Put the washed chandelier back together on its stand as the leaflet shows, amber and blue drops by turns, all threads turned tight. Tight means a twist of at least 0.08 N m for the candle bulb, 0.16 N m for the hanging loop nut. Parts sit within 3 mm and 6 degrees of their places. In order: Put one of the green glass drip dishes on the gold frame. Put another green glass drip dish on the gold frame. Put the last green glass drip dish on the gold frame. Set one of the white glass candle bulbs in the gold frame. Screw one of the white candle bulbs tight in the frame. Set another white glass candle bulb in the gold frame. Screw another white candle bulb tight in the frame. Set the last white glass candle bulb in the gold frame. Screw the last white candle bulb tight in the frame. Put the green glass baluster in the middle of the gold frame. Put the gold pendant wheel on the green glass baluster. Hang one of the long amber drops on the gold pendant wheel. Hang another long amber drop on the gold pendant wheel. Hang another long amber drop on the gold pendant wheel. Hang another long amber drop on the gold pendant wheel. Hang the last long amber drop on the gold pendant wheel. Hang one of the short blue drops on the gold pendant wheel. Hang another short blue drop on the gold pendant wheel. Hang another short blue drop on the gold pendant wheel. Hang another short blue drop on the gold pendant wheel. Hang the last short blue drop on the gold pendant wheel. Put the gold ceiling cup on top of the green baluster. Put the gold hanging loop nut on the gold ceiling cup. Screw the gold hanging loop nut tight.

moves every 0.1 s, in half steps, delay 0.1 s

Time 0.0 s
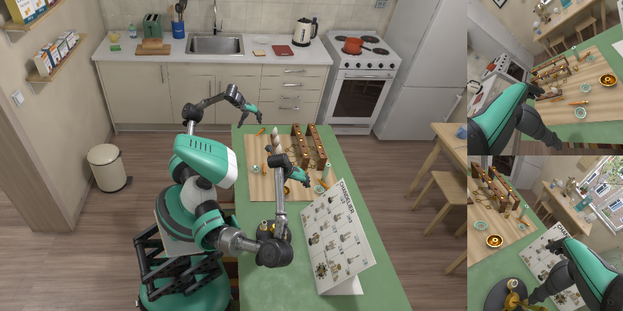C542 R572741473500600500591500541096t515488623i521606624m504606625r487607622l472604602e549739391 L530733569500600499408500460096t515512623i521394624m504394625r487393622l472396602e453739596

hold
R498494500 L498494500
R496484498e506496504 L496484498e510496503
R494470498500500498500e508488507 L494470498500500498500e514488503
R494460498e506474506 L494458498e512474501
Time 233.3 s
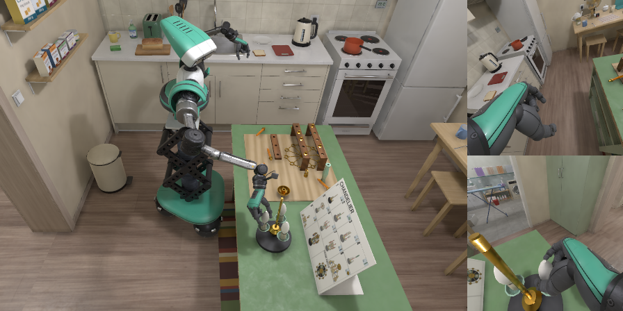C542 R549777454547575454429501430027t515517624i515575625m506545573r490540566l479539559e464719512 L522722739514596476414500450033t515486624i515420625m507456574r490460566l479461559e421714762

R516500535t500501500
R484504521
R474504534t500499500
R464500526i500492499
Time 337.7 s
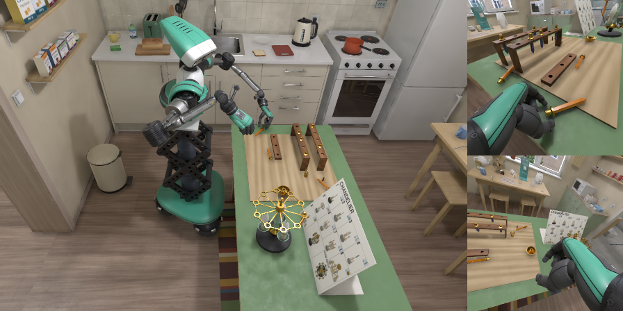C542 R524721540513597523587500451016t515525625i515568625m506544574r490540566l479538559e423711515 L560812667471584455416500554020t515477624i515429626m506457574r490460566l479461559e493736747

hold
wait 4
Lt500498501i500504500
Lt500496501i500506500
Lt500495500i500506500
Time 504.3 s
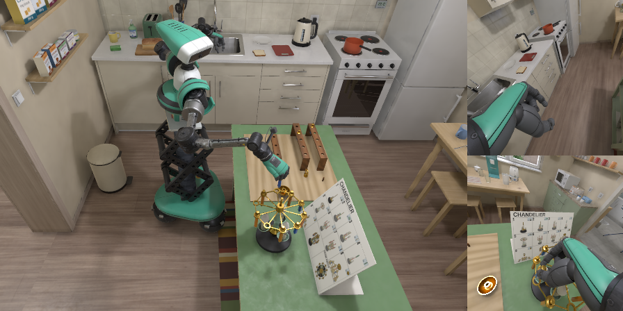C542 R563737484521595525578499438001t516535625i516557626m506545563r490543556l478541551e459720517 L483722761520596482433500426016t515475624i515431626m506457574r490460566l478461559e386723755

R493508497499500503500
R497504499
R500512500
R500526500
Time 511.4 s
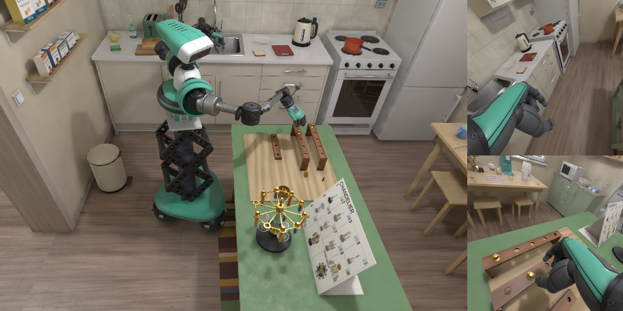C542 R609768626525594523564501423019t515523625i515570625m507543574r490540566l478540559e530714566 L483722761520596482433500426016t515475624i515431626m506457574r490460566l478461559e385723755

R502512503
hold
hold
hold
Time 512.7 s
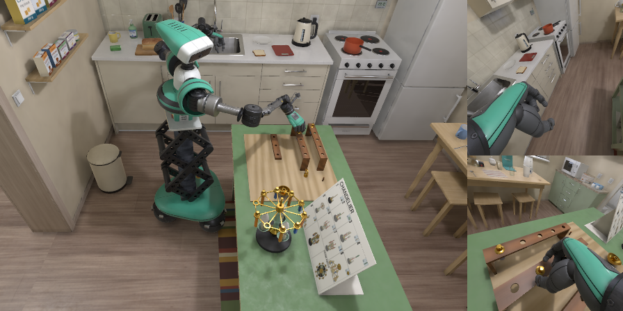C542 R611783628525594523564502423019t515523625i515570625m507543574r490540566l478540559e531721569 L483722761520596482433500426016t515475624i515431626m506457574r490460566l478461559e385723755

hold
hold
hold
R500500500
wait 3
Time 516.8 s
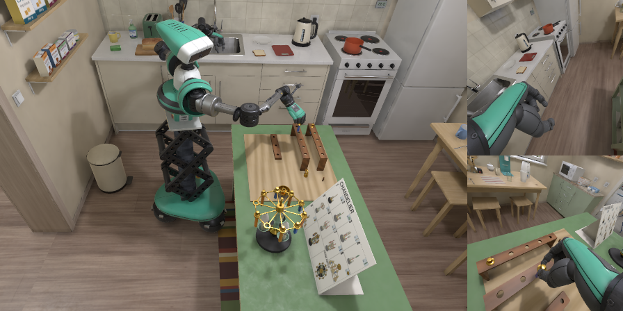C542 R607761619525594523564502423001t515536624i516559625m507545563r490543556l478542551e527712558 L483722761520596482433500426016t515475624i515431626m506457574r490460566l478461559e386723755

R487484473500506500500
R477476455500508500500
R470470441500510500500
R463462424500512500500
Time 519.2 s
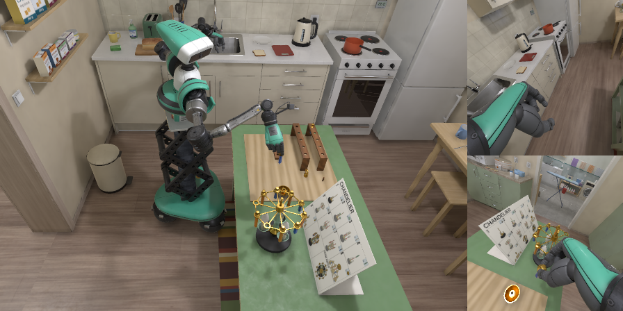C542 R563727508534594502502501400001t515536624i516559625m507545563r490543556l478542551e469719517 L483722761520596482433500426016t515475624i515431626m506457574r490460566l478461559e386723755

R469492389500516500500
R469496389499516498500
R468500387497516499500
R469502389498514501500
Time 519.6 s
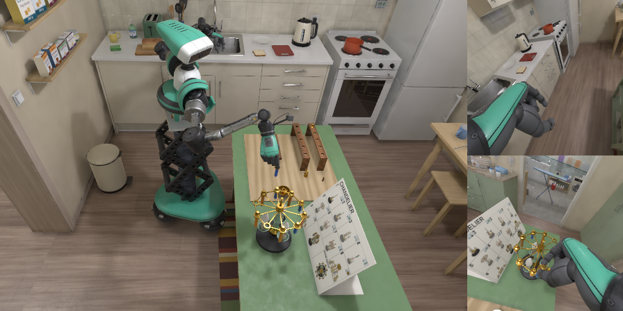C542 R557726485534594499491502400001t515536624i516559625m507545563r490543556l478542551e466719517 L483722761520596482433500426016t515475624i515431626m506457574r490460566l478461559e386723755

R470504387498510501500
R475510387e502502499
R476514389e507502500
R477520390e513498501
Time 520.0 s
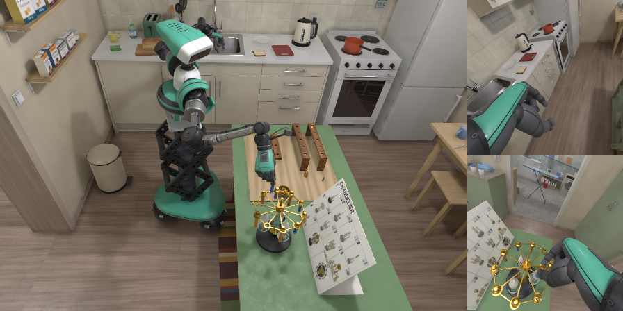C542 R551728462533594497485502401001t515536624i516559625m507545563r490543556l478542551e466719517 L483722761520596482433500426016t515475624i515431626m506457574r490460566l478461559e386724755

R480524395e520494501
R486528411
R491530429
R497528452
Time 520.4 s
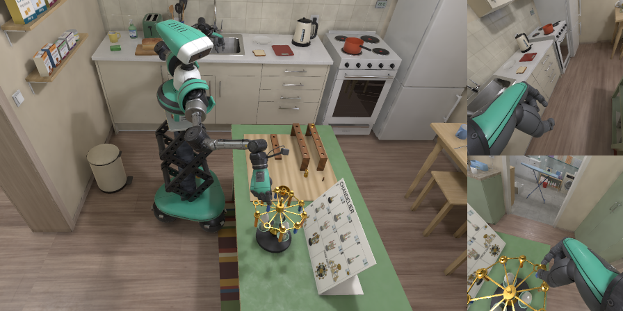C542 R547733442533594497485502401001t515536624i516559625m507545563r490543556l478542551e471717517 L483722761520596482433500426016t515475624i515431626m506457574r490460566l478461559e386723755

R500524471
R502512489
hold
hold
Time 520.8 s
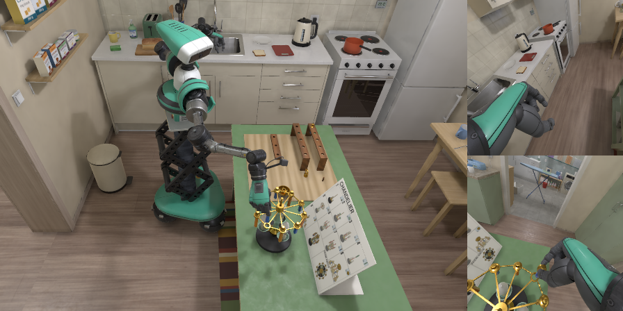C542 R547737436533594496485501401001t515536624i516559625m507545563r490543556l478542551e472717517 L483722761520596482433500426016t515475624i515431626m506457574r490460566l478461559e386723755

hold
R500500500
hold
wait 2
R502504499
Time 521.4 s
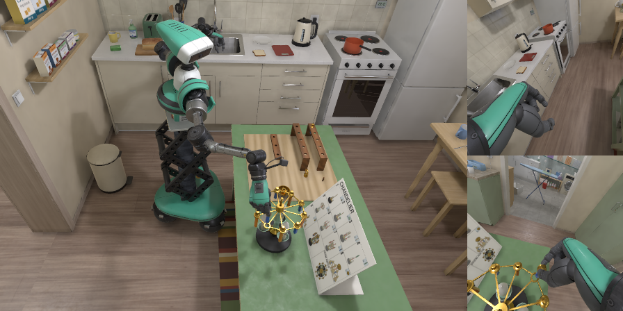C542 R547738436533594496485501401001t515536624i516559625m507545563r490543556l478542551e472717517 L483722761520596482433500426016t515475624i515431626m506457574r490460566l478461559e386723755

R505508497
R505506497501500497500
R503504501
R501512502
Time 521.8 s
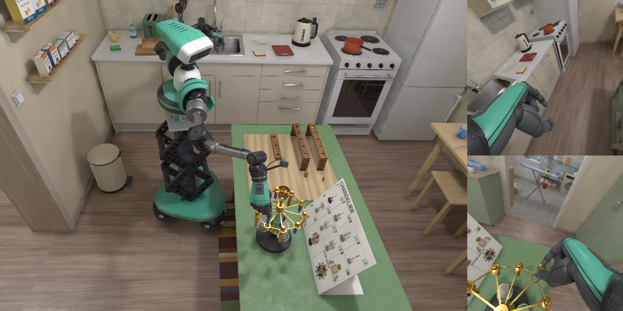C542 R547739436534594496485501401001t515536624i516559625m507545563r490543556l478542551e472717517 L483722761520596482433500426016t515475624i515431626m506457574r490460566l478461559e386723755

R500524500
R499534498
R500542500
R500548500
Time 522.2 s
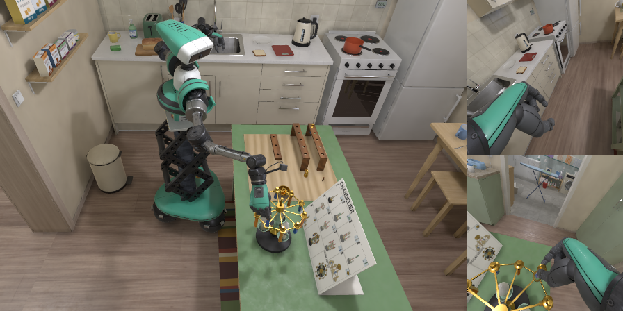C542 R547745436534594496485501401001t515536624i516559625m507545563r490543556l478542551e471718517 L483722761520596482433500426016t515475624i515431626m506457574r490460566l478461559e386723755

R498552501
R498546501
R500534500
R500516500
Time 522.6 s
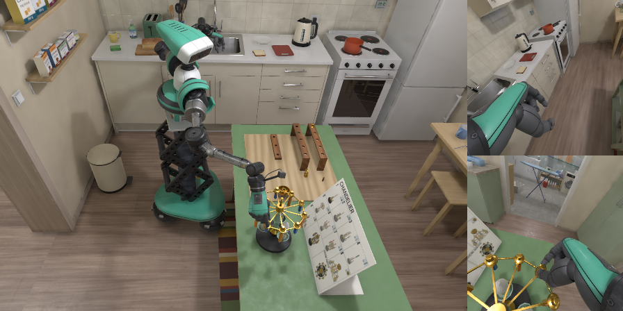C542 R547755436534594496485501401001t515536624i516559625m507545563r490543556l478542551e469720517 L483722761520596482433500426016t515475624i515431626m506457574r490460566l478461559e386723755

hold
R498500501
hold
hold
hold
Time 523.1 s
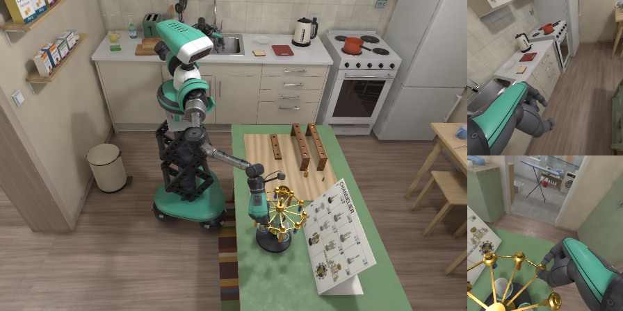C542 R547756436534594496485501401001t515536624i516559625m507545563r490543556l478542551e468720517 L483722761520596482433500426016t515475624i515431626m506457574r490460566l478461559e386723755

hold
R499500503
R499502503
R498506501
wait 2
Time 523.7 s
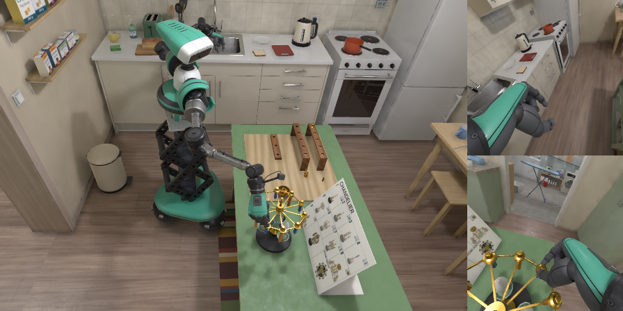C542 R547756436534594496485501401001t516536624i516559625m507545563r490543556l478542551e468720517 L483722761520596482433500426016t515475624i515431626m506457574r490460566l478461559e386723755

hold
Rt500506498i501495498
Rt500501500i500500501
Rt500499500i500501500
Rt500498500i500501500
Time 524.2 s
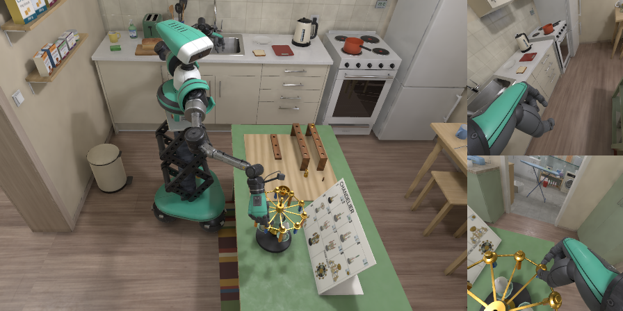C542 R547756436534594496485501401003t515535625i516560626m507545563r490543556l478542551e468720517 L483722761520596482433500426016t515475624i515431626m506457574r490460566l478461559e386723755

Rt500498500i500501499
Rt500497500i499503500
Rt500491500i499508500m500499504r500498504l500499503
Rt500490500i500509500r500499503
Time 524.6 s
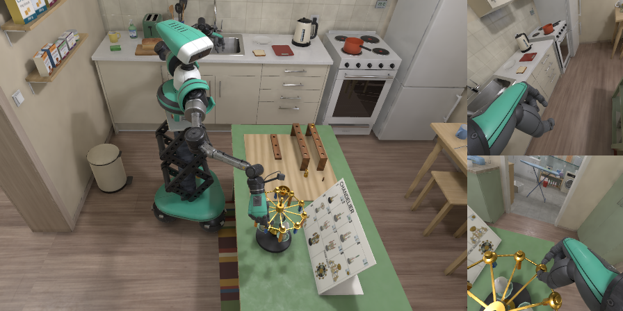C542 R547756436534594496485501401008t515531625i515564626m507544563r490543556l478541551e468720517 L483722761520596482433500426016t515475624i515431626m506457574r490460566l478461559e386723755

Rm499499508r500498507l501498506
Ri500503500r500500504
Rm499500506r500500504l500500503
Rm500500502r500500502l500500502
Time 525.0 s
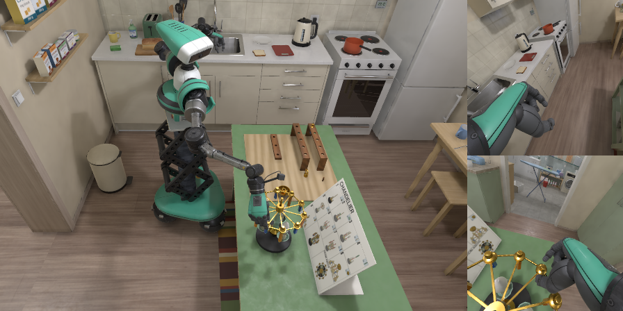C542 R547756436534594496485501401019t515523625i515571625m506543571r490541563l478540557e468720517 L483722761520596482433500426016t515475624i515431626m506457574r490460566l478461559e386723755

R500492500m500500502r500500502l500500502
R497478499m500500502l501499502
R494462502r500500501
R492450506r500499501
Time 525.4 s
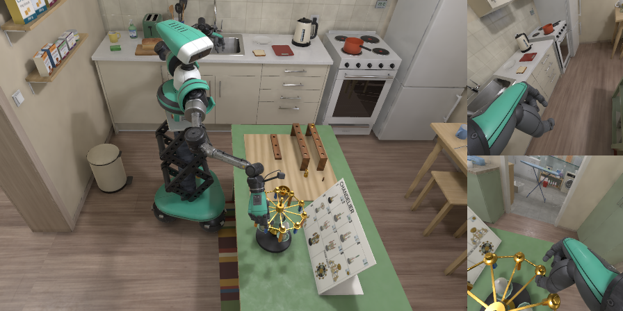C542 R547754436534594496485501401019t515523625i515571625m506543573r490541565l479539559e468720517 L483722761520596482433500426016t515475624i515431626m506457574r490460566l478461559e386723755

R494450521499498498500e486504500
R502458542498496494500r500499501e467514501
R510468568498492489500e454520500
R516478588499490488500e449524503
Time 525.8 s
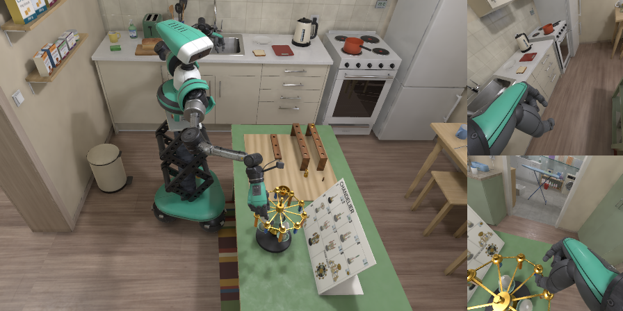C542 R547744444538592496487500401019t515523625i515571625m506543574r490540566l479539559e462722517 L483722761520596482433500426016t515475624i515431626m506457574r490460566l478461559e386723755

R521486604500488486500
R525492609502488484500
R528498611502486484500
R531502611502486484500
